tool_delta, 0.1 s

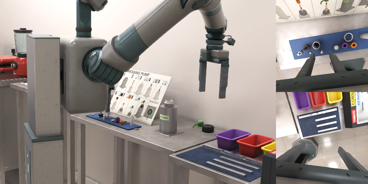R 295 284 1507, 0 100 0, 39 0 -92, 128. L -180 530 2205, 0 100 0, 68 0 -74, 54. Base. Camera 602, 0 19 98, 100 -3 0

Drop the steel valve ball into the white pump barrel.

R500500500500500500500 L500500503500500500500 B500500500
